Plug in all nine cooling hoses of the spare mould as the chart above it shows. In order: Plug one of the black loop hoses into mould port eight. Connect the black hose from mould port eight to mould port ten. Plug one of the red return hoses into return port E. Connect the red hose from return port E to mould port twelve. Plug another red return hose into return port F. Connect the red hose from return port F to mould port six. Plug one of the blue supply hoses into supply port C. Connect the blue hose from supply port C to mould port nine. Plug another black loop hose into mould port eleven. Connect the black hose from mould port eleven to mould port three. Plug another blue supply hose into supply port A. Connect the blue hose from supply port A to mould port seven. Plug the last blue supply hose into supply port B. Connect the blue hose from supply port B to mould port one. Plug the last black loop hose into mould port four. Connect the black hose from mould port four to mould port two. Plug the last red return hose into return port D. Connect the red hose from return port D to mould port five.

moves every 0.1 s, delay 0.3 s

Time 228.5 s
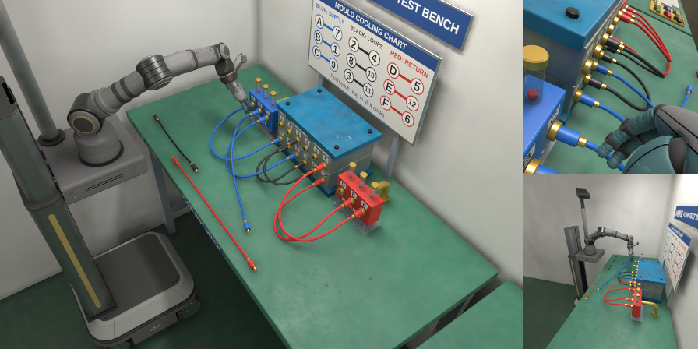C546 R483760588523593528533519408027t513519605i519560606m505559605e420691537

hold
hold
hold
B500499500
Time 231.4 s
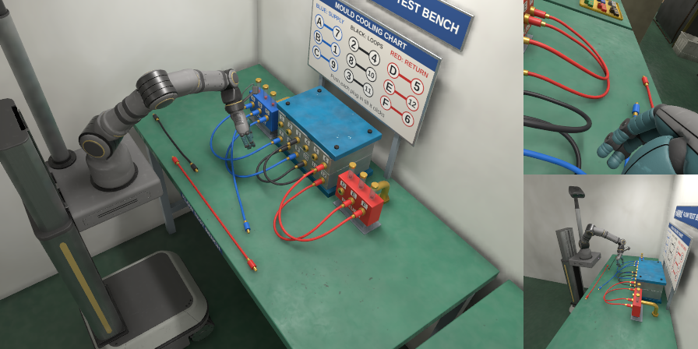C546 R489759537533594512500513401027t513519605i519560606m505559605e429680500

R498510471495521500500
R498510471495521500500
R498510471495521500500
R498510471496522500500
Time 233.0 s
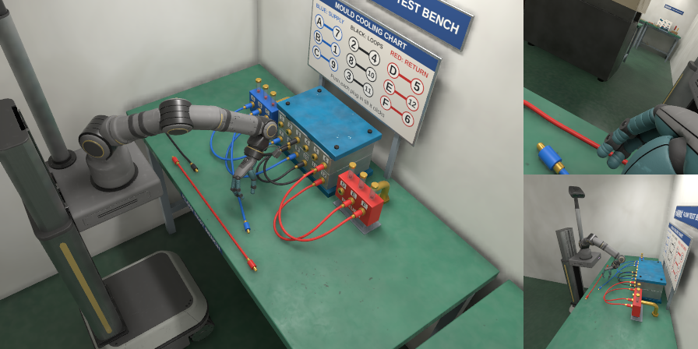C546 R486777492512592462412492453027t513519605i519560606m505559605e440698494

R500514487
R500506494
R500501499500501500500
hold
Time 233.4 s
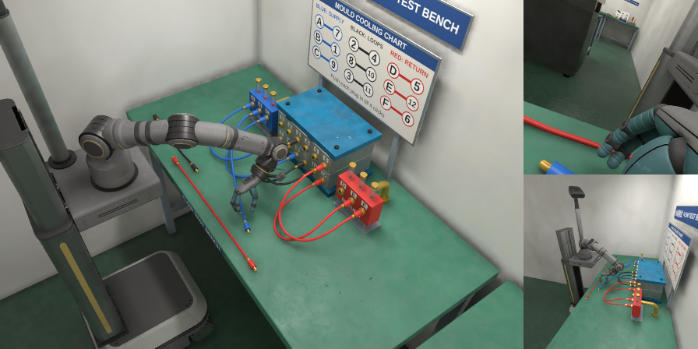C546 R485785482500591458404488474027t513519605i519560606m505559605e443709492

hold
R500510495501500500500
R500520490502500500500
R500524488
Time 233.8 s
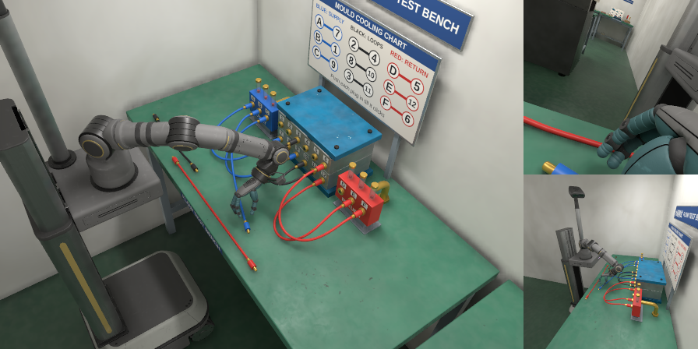C546 R485786482499591458404488476027t513519605i519560606m505559605e444711492

R500520490
R500513494
hold
Rt500504500i501495499m500497500
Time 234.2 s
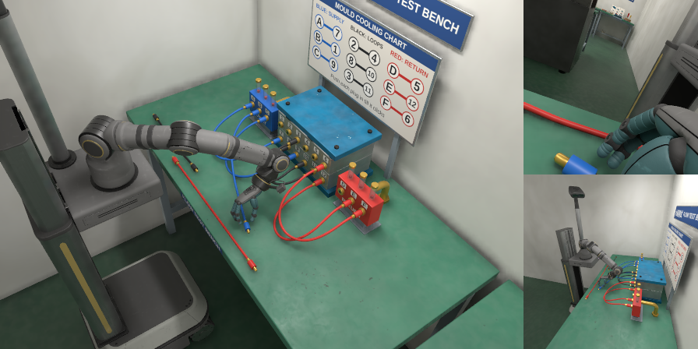C546 R485792479499591459404488476027t513519605i519560606m505559605e444714491

R500503499500500501500t499505500i501493499m500491500
Rt499505500m500490500
Rt499505500i500495500m500495500
Rt499504500i500496500m500496500
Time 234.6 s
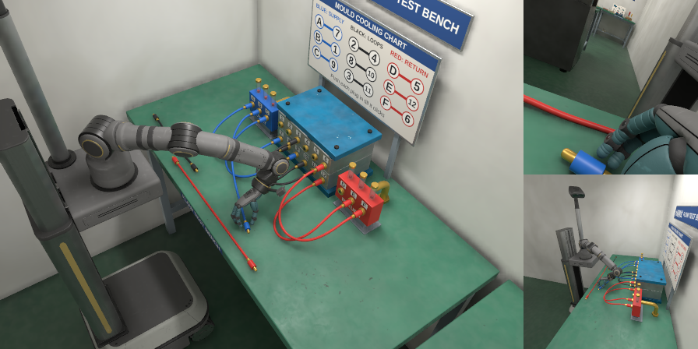C546 R485794478500591459404489476024t514521605i520557605m505558605e444716491

Rt499505500
Rt499506498i499498499m500497499
Rt500513495i498495498m500494497
Rt500519493i498492497m500491496
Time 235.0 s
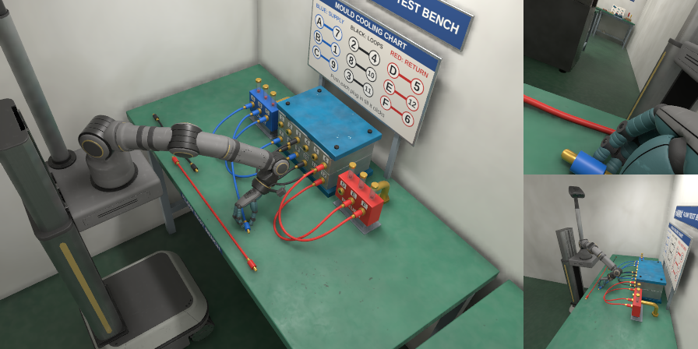C546 R485794478499591459404488476014t514525605i521552606m505551606e444717491

Ri498491497
Ri499490497m499491496
hold
hold
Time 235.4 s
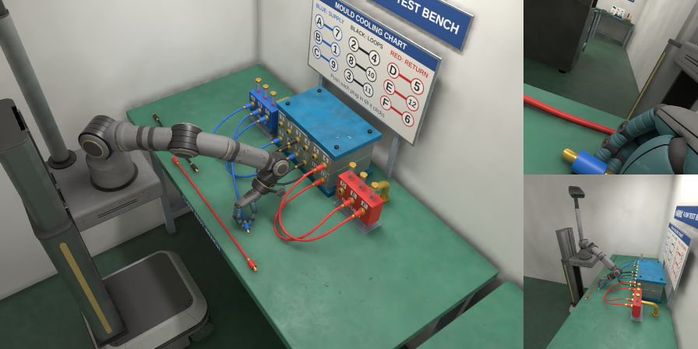C546 R485794478499591459404488476011t514527604i520552605m506550605e444717491

R500491500500498500500
R500480502500496499500
R501469507500492498500t501514495i498492497m500493497
R501465514501488498500t501512496i498494498m500494498
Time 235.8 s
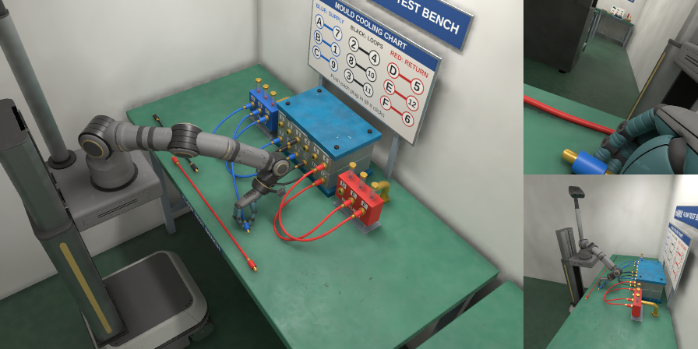C546 R485794477499591459404488476011t514527604i520552605m505549605e444717491

R502468523501483498500
R502473530502480497500t501513496i499493498
R503478534502478497500t502515495m499493497
R503481535503477497500t502517494i499491497m499492496
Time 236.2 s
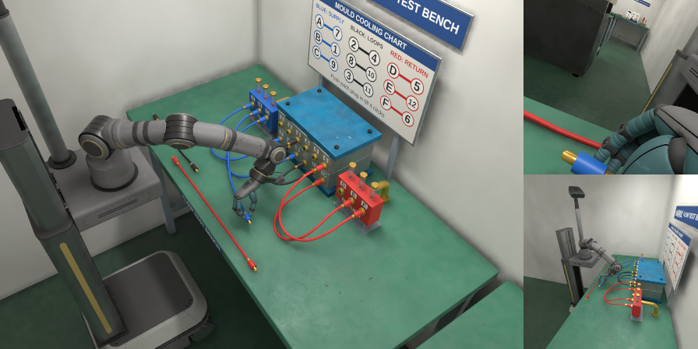C546 R485785480504591460406490467011t513527604i520551605m505549605e442708490

R504483535503477497500
R504483535503478497500
R504483534503478497500
R504483534503478498500e491484506
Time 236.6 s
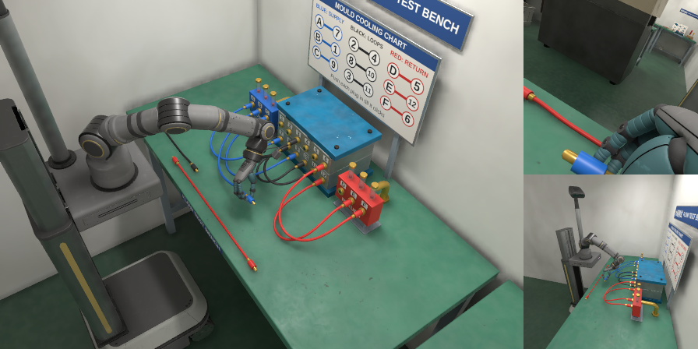C546 R487776493519592466420495440011t514527604i520552605m505549605e439697494

R504483535504477498500
R505484535504477498500
R505485535504477498500
R506486535504478498500t501515495m500493497
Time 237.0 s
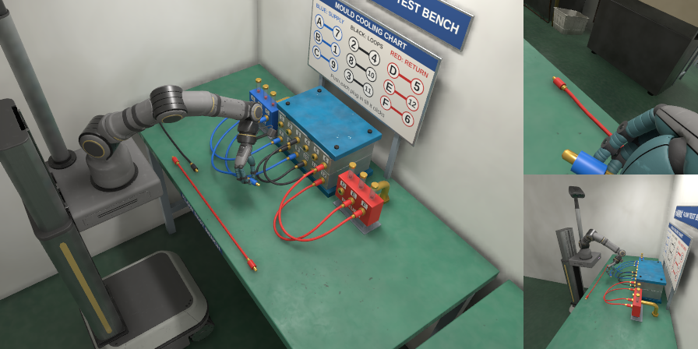C546 R489770506531592476440500420011t514527604i520552605m504549605e436689497

R507487535504478498500t501512497i499493498m500495498
R507487535504477499500
R508488535504477499500t501512496
R508489535505477500500
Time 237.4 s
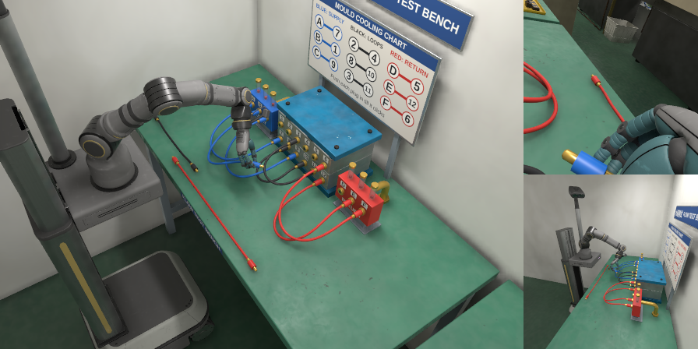C546 R491765519538592491465505407011t514527604i520552605m505549605e433685499

R509489535505477500500
R509489535505477500500
R510490535504478500500
R510492536504478501500
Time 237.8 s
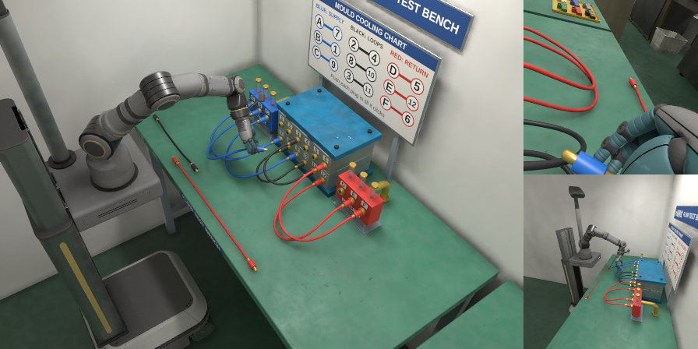C546 R494761532539592507493510401011t514527604i520552605m505549605e431682501

R512497536504478501500e507508501
R513503536505478501500e509511502
R513512531504482501500t501514495i499492497m500494497e512515504
R512517526503486501500t501516495i499491497m500493497
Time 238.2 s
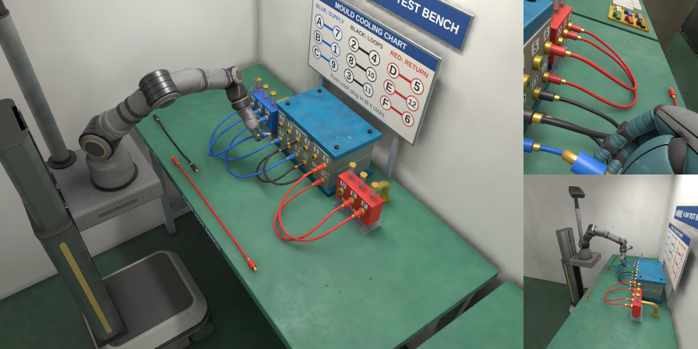C546 R498757546534592522521515403011t514527604i520552605m505549605e430681503

R511518519502490500500t502517494m500492496
R509515514502493500500
R505510507501496500500
R502505503t501512497i498494498m500495498
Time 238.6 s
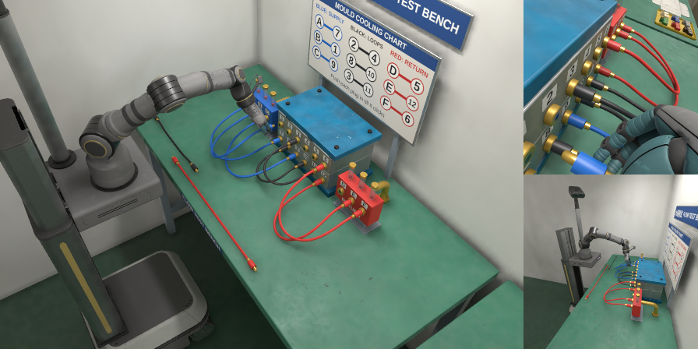C546 R502762557527591532541520411011t513527604i520551605m505549605e434686504

hold
Rt501512496
hold
R501499499
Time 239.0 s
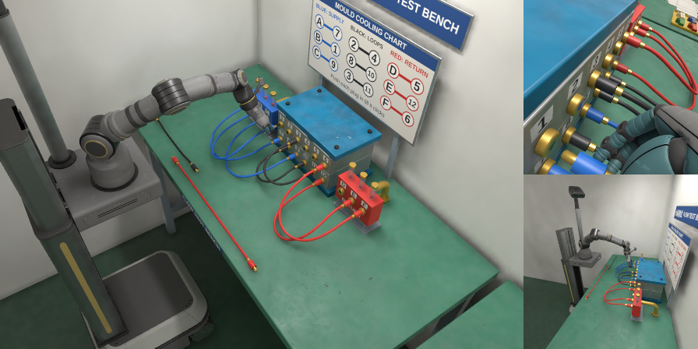C546 R504765560525591534545521413011t513527604i520551605m505549605e436690506

R504499500499499501500
R507499501498498503500
R508499502
R507499503
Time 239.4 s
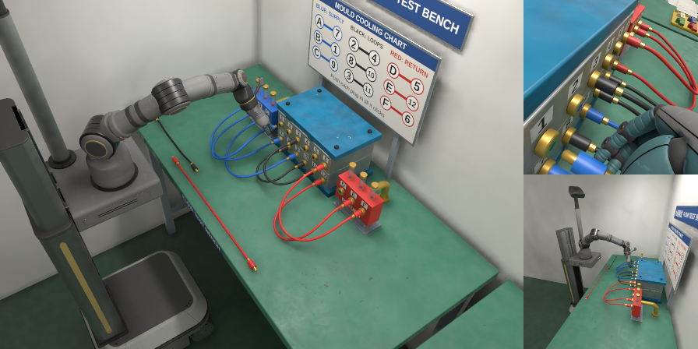C546 R504765560525591534545521413011t513527604i520551605m505549605e436690506

R506499504
R505500504500501500500
hold
hold
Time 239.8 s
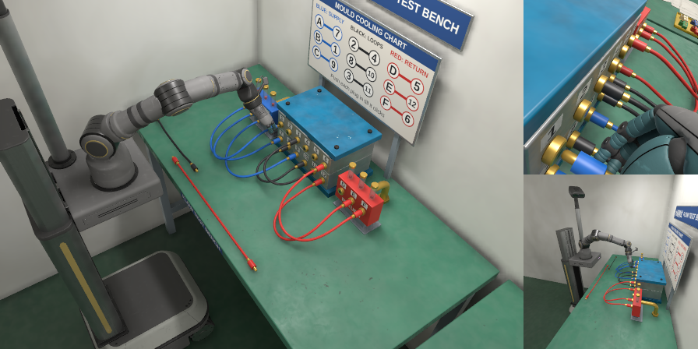C546 R507765561522592533546520414011t513527604i520551605m505549605e437692507

Rt503514496i499492498m500493497
Rt503516495i499492497m499492496
Rt503517494i499491497m499491496
R501499501t504521492i498489496m499490495
R502499502t504524490i498488495m500489494
R504500503500501500500t504525489
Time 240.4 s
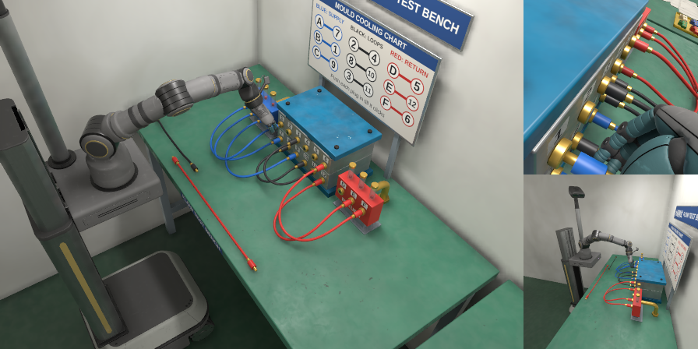C546 R507765561522592533545520413011t513527604i520551605m505549605e438693508

R505500504t504525489i498486494m500488494
R506500506
R507500506501501500500
R508500507501502500500
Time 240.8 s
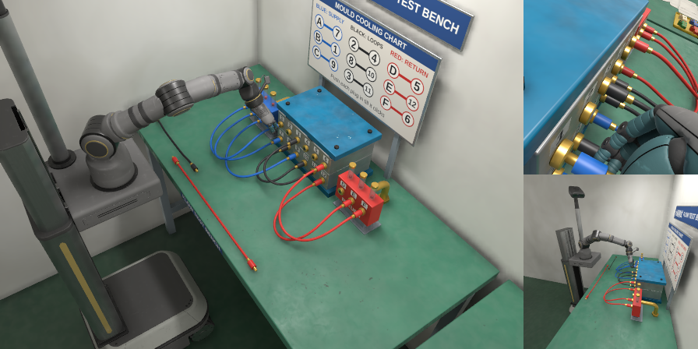C546 R508765562522592533545520413010t513527604i520551605m505549605e438693509

R509500508
R509501509500501499500t504525489i498487496m499487494
R509501509
R507500509
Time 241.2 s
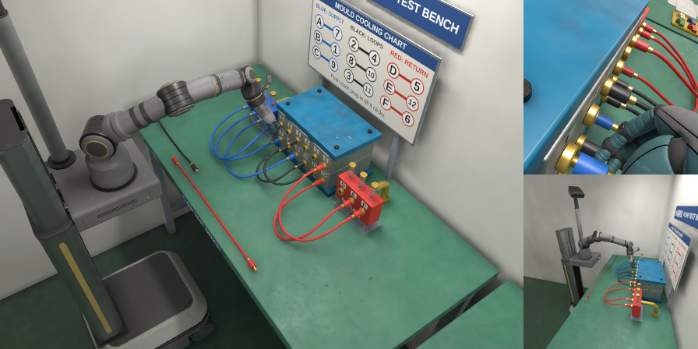C546 R509765562522592532542521412010t512528604i520551605m506549605e439695510

R507500509501500499500
R507500508
hold
hold
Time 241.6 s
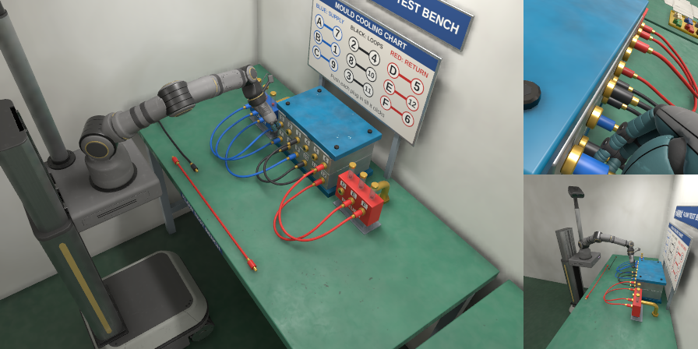C546 R510765563523592531541520411010t511528604i520551606m506550605e439696513

R503500503501499499500
R500499498500500500500
R499499497
R498499498t503519492i498490496m498490495
R499499498t500507498i499497499m499497499
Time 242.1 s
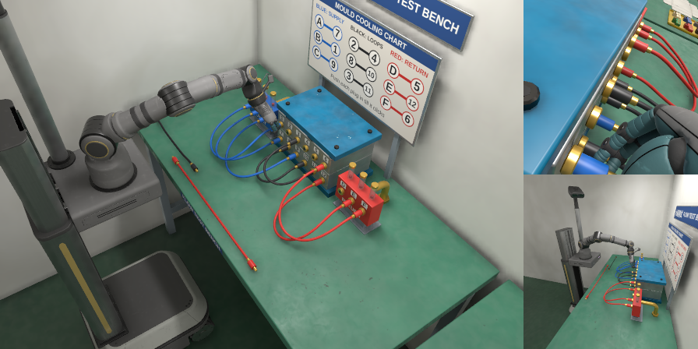C546 R510765563523592531541520411010t511528604i520551606m506550605e439696513

Rt499500500i500501500m500501500
Rt499499500i500502500m501502500
Rt499499500i500502500m500502500
Rt500499500i500502500m500502500
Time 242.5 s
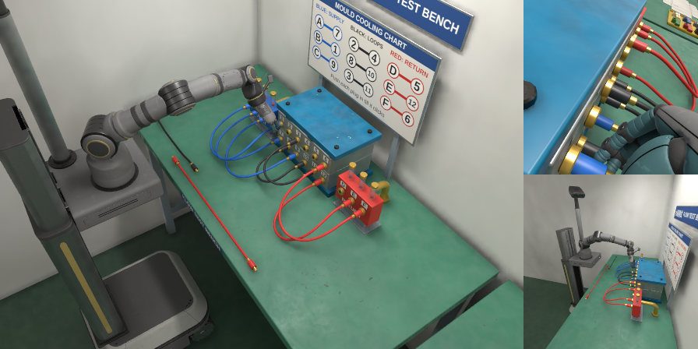C546 R510765563523592531541520411011t512527604i520551605m506550605e439695512

Rt500495500i500505500m500506500
Rt501493500i500506500m500507500
hold
Rt501498500m499503500
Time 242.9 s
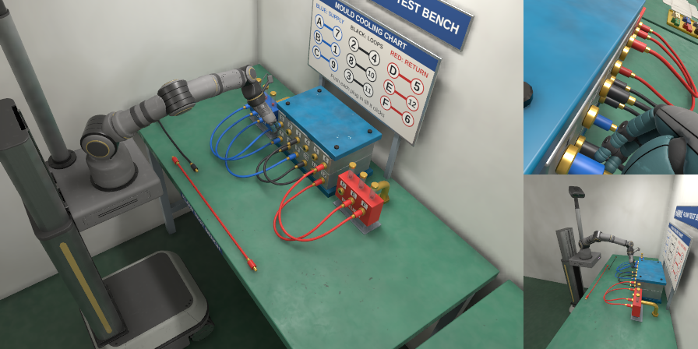C546 R509765562523592531541520411016t512524604i520554606m506553606e439695511

hold
hold
R499497499
R496483494
R491468489
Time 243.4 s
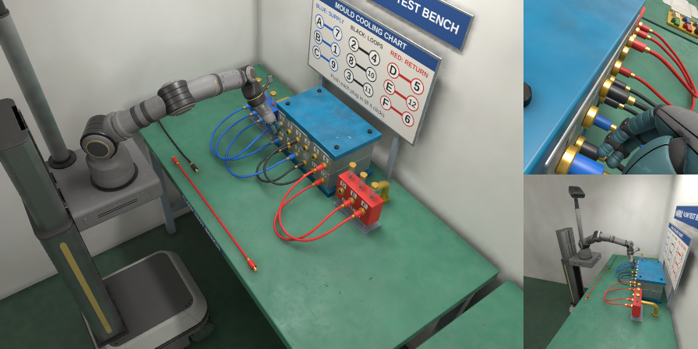C546 R509765562523592531541520411028t513519604i520559606m506559606e439695511

R482463482
R474467478
R466477475
R463485475
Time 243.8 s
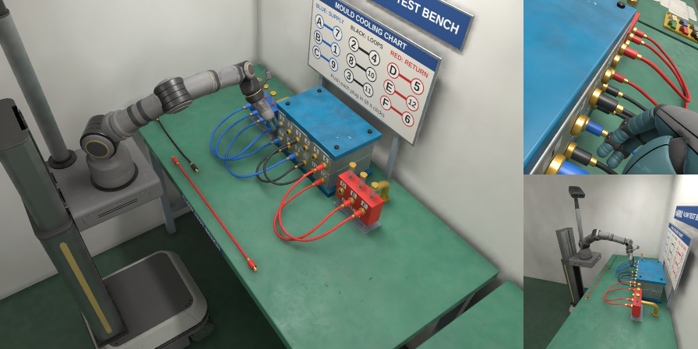C546 R507758560523592531541520411028t513519604i520559606m505559606e437691509

R473493482
R486498491
hold
hold
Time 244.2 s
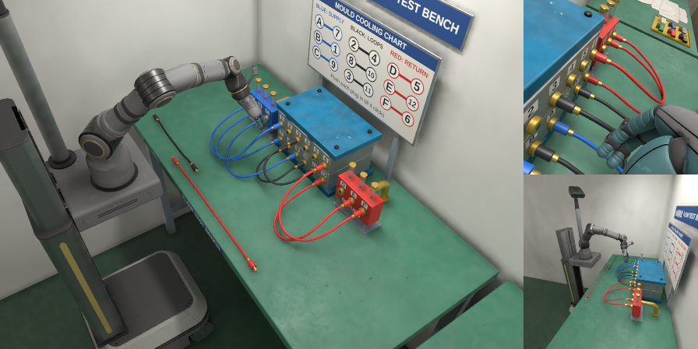C546 R495750551524592531541520411028t513519604i520559606m505559606e428679500

hold
B500499500
B500491500
B500477500
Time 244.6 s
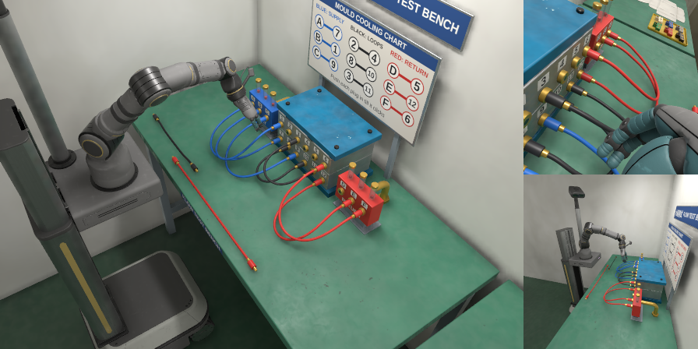C546 R493749550523592531541520411028t513519604i520559606m505559606e425676499

B500463500
B500452500
B500445500
B500444501
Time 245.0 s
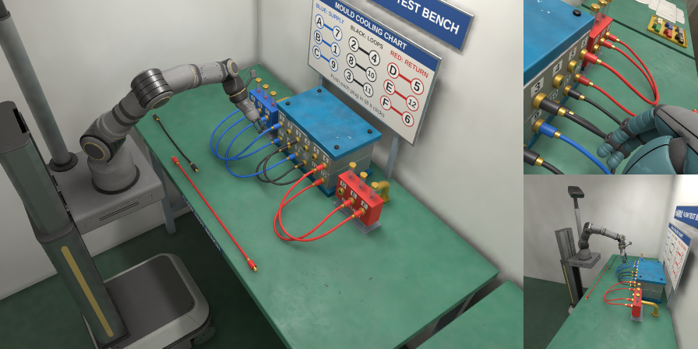C546 R497749545523592531541520411028t513519604i520559606m505559606e428676495

B500449501
B500459500
B500473500
B500488500
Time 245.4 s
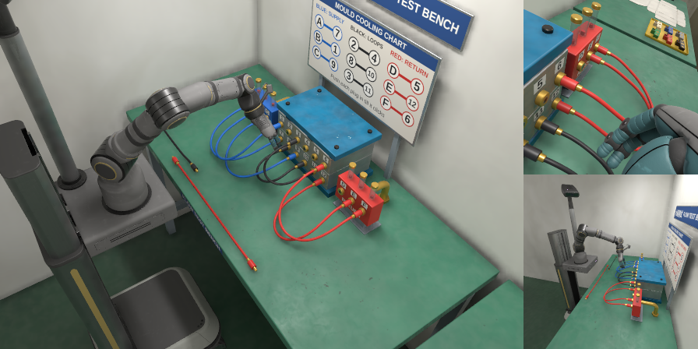C546 R509750525523592531541520411028t513519604i520559606m505559606e440676476

hold
hold
hold
hold
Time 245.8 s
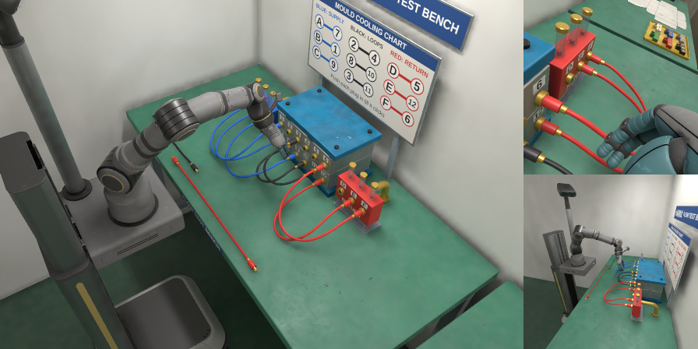C546 R515750517523592531541520411028t513519604i520559606m505559606e446676465

hold
hold
R486506505499505499500
R472512511498511498500
